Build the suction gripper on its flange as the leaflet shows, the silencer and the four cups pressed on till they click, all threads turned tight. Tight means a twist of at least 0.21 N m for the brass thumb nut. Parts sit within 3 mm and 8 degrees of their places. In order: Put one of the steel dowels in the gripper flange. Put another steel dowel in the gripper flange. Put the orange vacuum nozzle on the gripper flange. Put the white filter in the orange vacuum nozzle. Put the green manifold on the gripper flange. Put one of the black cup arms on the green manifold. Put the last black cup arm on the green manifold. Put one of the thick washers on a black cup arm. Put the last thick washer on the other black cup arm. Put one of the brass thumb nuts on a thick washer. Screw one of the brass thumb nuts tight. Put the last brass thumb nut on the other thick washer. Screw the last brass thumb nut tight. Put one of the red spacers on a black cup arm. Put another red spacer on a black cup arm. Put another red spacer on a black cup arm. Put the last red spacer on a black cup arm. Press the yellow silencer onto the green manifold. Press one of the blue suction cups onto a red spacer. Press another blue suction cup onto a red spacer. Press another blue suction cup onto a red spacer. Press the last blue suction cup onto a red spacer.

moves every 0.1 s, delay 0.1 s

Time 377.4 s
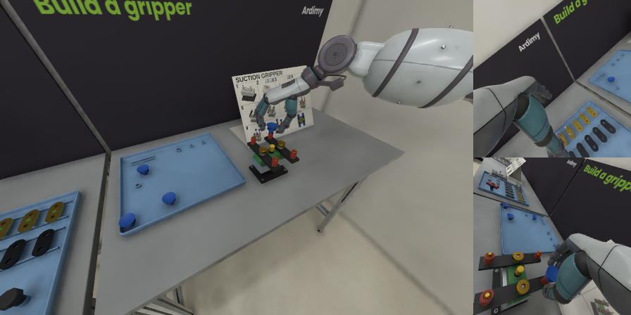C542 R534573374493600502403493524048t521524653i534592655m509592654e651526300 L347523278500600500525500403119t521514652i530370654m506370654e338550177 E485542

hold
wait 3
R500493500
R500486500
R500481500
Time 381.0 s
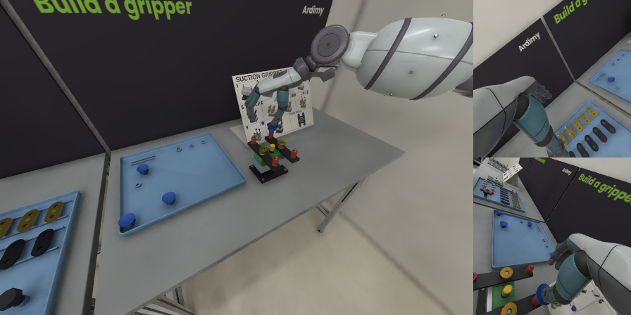C542 R524565376487599503404487523057t520516654i534593655m509593654e647524304 L347523278500600500525500403119t521514652i530370654m506370654e338550176 E485542

R486484489500499500500t501505499e495492504
R476494483t501507500e492492507
R467502477500498499500e488492511
R461507473500497499500e487493513
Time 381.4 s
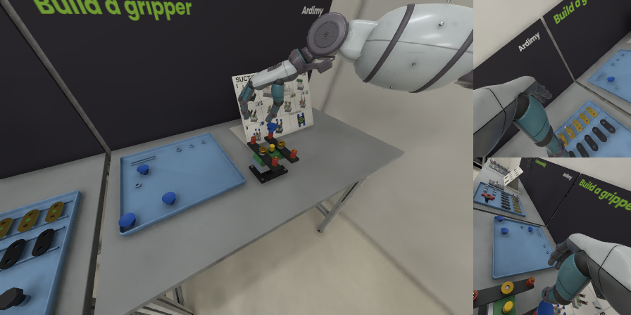C542 R515561369488599503403487522051t521522654i534593655m509593654e644520307 L347523278500600500525500403119t521514652i530370654m506370654e338550177 E485542

R459512470499497499500t500501500e483493516
R459514469499497499500e481493517
R459515469500497500500e478493518
R459517470500497500500e476493519
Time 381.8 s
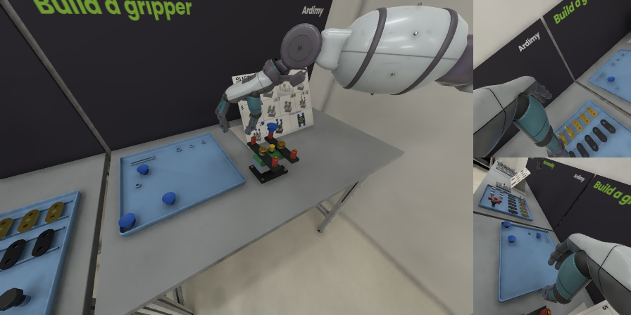C542 R498567356490599502402489518050t521523654i534593655m509593654e636517314 L347523278500600500525500403119t521514652i530370654m506370654e338550177 E485542

R459517470500497499500e474492520
R459517469500497499500e470492521
R459516469500497500500e467493521
R459516470500497500500e465492521
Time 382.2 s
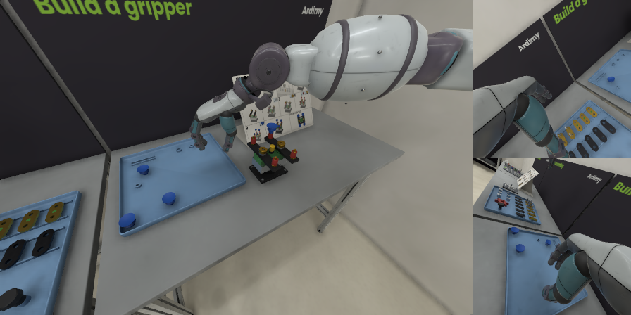C542 R480575343491600502401491513050t521523654i534593655m509593654e623513323 L347523278500600500525500403119t521514652i530370654m506370654e338550177 E485542

R460517470499497499500e462492521
R460517470499497499500e461492520
R462518472500497500500
R464519474500497500500
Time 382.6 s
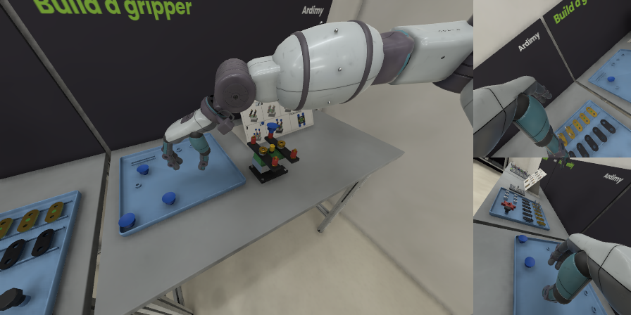C542 R463582330493600500401493509050t521523654i534593655m509593654e605510332 L347522278500600500525500403119t521514652i530370654m506370654e338550177 E485542

R470520477
R476520481500499500500e470503512
R483519487e478505509
R488518491500499500500e484507507
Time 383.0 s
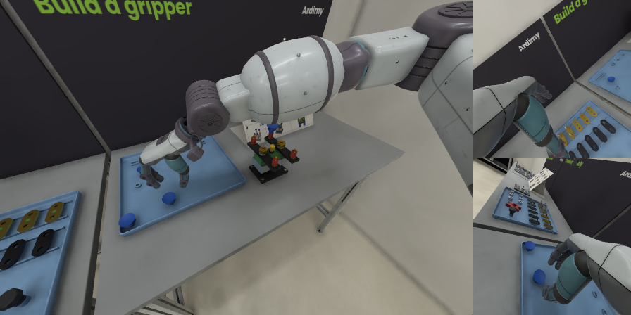C542 R452591322494600500400494507050t521523654i534593655m509593654e592512338 L347523278500600500525500403119t521514652i530370654m506370654e338550177 E485542

R494515495
R498511499
hold
hold
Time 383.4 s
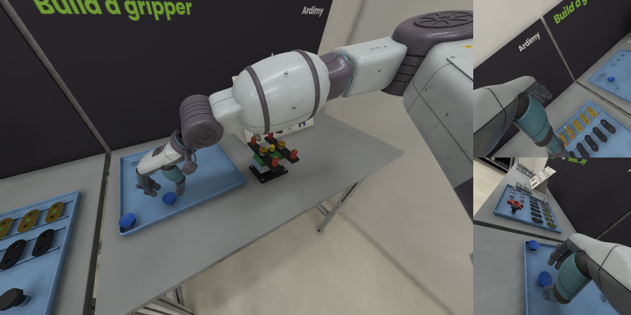C542 R450595321494600500400494507050t521523654i534593655m509593654e589514339 L347523278500600500525500403119t521514652i530370654m506370654e338550177 E485542

R500500500
hold
hold
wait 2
R500506498
